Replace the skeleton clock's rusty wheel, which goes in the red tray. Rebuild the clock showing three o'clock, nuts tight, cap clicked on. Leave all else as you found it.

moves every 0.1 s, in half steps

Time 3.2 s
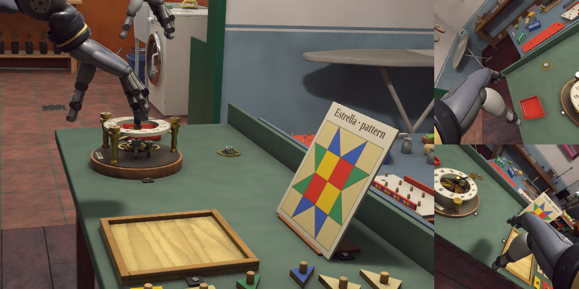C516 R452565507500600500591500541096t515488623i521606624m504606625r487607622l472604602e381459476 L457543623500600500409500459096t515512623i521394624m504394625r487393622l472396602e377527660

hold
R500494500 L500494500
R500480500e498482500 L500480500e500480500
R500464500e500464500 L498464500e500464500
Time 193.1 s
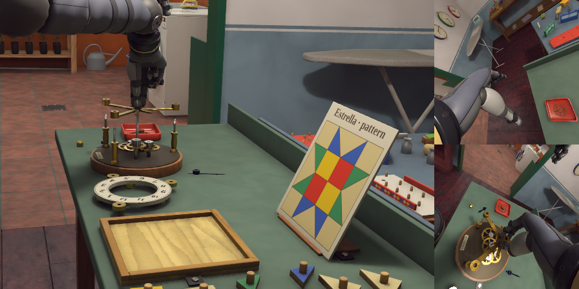C516 R458573570498600503498497600007t514536624i524557625m505558625r490543556l478542551e425519475 L453532653500600500418500443096t515512623i521394624m504394625r487393622l472396602e368516675

R498508500500498500500
R498510500
R500510500
R500510500
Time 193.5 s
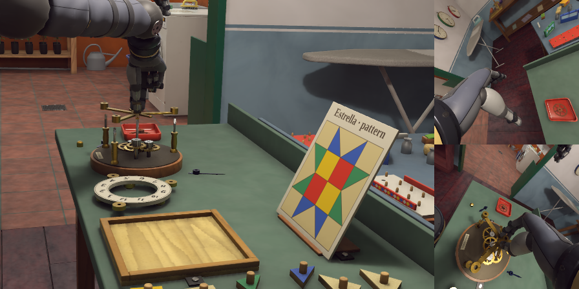C516 R458576570498600503497497600007t515536624i525557626m507558625r490543556l478542551e425519476 L453532653500600500418500443096t515512623i521394624m504394625r487393622l472396602e368516675

R500508500
R500508500
R498506502
hold
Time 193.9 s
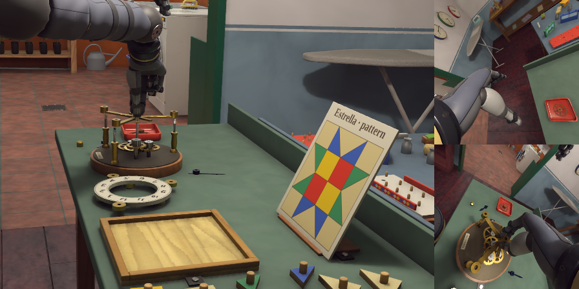C516 R458577570498600503497497600007t515536624i525557626m507558625r490543556l478542551e425520476 L453532653500600500418500443096t515512623i521394624m504394625r487393622l472396602e368516675

hold
R500498500
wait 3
R500500500500504500500
R500502500500508498500
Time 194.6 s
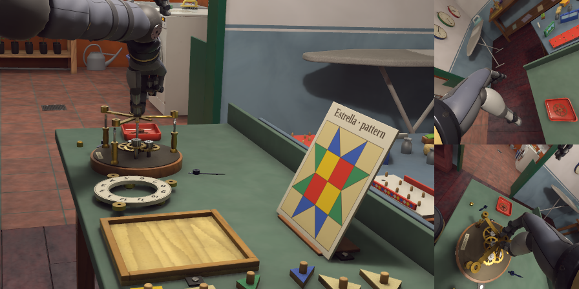C516 R458577570498600503499497600007t515536624i525557626m507558625r490543556l478542551e425520476 L453532653500600500418500443096t515512623i521394624m504394625r487393622l472396602e368516675

R500502500500508498500
R498504500500506498500t505518493i496488495
R500508500
R500510500
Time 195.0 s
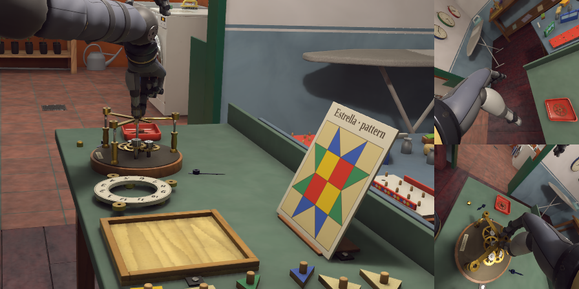C516 R458578570500600503503497600007t515535624i523557626m507558625r490543556l478542551e424519475 L453532653500600500418500443096t515512623i521394624m504394625r487393622l472396602e368516675

R500510498
R498512498
R500500500500500500500
hold
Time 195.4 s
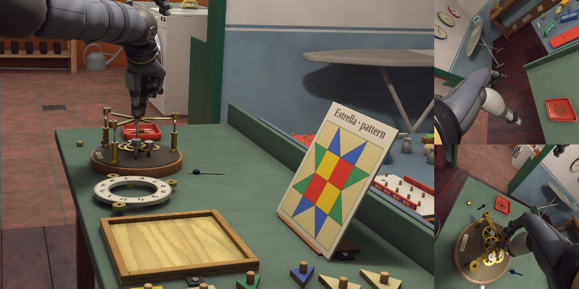C516 R458578570500600503503497600007t516535624i523557626m507558625r490543556l478542551e424519475 L453532653500600500418500443096t515512623i521394624m504394625r487393622l472396602e368516675

hold
R500500500
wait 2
R500496500
R500490500
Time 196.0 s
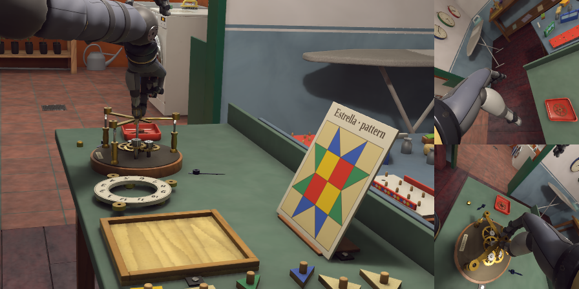C516 R458578570500600503503497600008t516535624i523557626m507558625r490543556l478542551e424519475 L453532653500600500418500443096t515512623i521394624m504394625r487393622l472396602e368516675

hold
hold
hold
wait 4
R498498500500498500500
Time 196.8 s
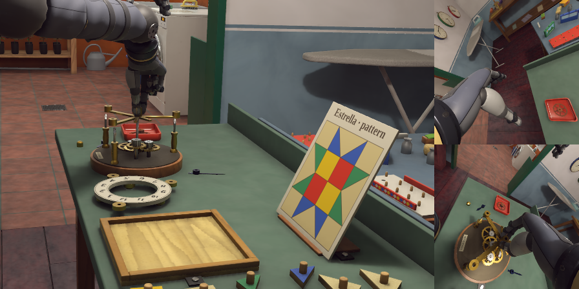C516 R458577570500600503503497600008t516535624i523557626m507558625r490543556l478542551e424519475 L453532653500600500418500443096t515512623i521394624m504394625r487393622l472396602e368516675

R498500500500496500500
R500500500500492500500t503519493i498488495
R498502500500490498500
R498502500502490498500
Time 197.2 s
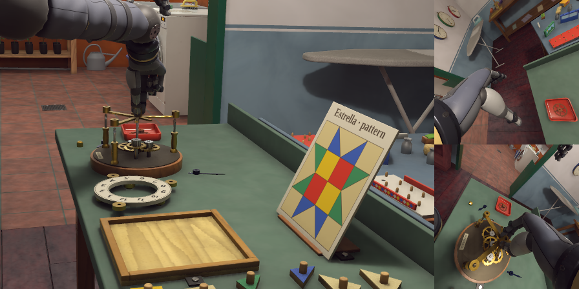C516 R458577570500600503497497600007t515535624i524557625m507558625r490543556l478542551e424520475 L453532653500600500418500443096t515512623i521394624m504394625r487393622l472396602e368516675

R498504500
R500506500
R500508500
R500508500
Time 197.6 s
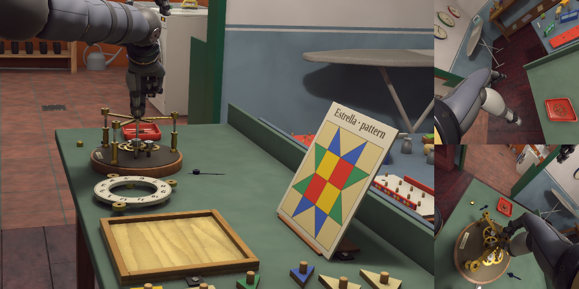C516 R458578570500600504495496600007t515535624i524557625m507558625r490543556l478542551e424520476 L453532653500600500418500443096t515512623i521394624m504394625r487393622l472396602e368516675

R498498500
hold
hold
R500500500
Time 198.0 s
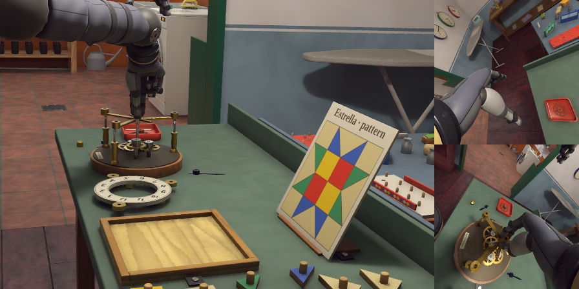C516 R458578570500600504495496600007t515535624i524557625m507558625r490543556l478542551e424520475 L453532653500600500418500443096t515512623i521394624m504394625r487393622l472396602e368516675

hold
hold
R500494500
R500490500
hold
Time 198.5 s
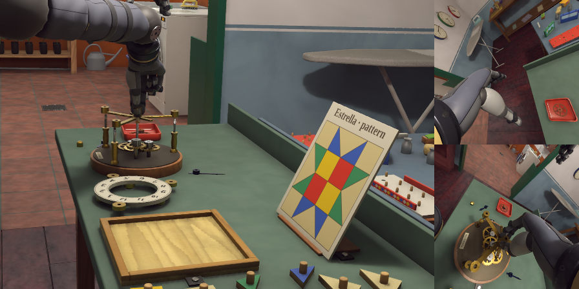C516 R458577570500600504495496600007t515535624i524557625m507558625r490543556l478542551e424520475 L453532653500600500418500443096t515512623i521394624m504394625r487393622l472396602e368516675

hold
hold
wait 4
R498500500500502500500
R498500502500504500500
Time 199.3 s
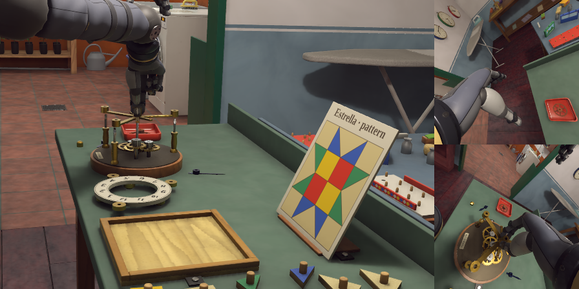C516 R458577570500600504496496600007t515535624i524557625m507558625r490543556l478542551e424520475 L453532653500600500418500443096t515512623i521394624m504394625r487393622l472396602e368516675

R500502500500506498500
R500504500
R500508500500504500500
R500508500
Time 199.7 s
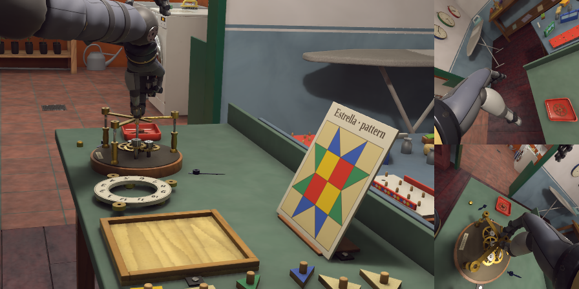C516 R458578570501600504499496600007t515535624i524557625m507558625r490543556l478542551e424519475 L453532653500600500418500443096t515512623i521394624m504394625r487393622l472396602e368516675

R500508500
R500508500
R500506500
hold
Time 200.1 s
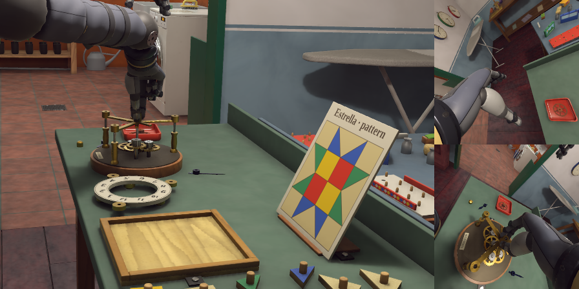C516 R458580570501600504499496600007t515535624i524557625m507558625r490543556l478542551e424520475 L453532653500600500418500443096t515512623i521394624m504394625r487393622l472396602e368516675

R498500500
hold
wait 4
R500506500
R500516500
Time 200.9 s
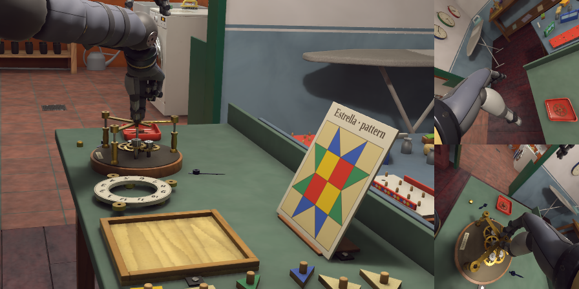C516 R458581570501600504499496600007t515535624i524557625m507558625r490543556l478542551e424520475 L453532653500600500418500443096t515512623i521394624m504394625r487393622l472396602e368516675

R500522500
R500522500
R498518502
R498512502
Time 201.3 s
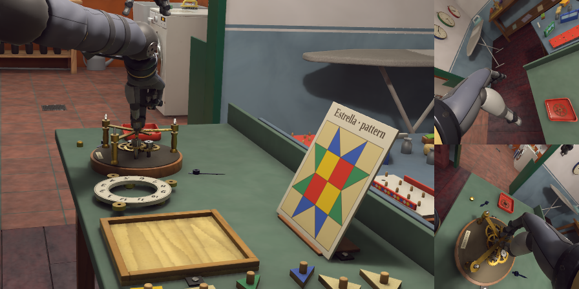C516 R458586570501600504499496600007t515535624i524557625m507558625r490543556l478542551e424521476 L453532653500600500418500443096t515512623i521394624m504394625r487393622l472396602e368516675

hold
R500500500
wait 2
R500502500t502509497i499494498m499496498
Rt501500500i500499500m500499500
Rt500498500i500502500m500502500
R500498500t500497500i500503500m501503500
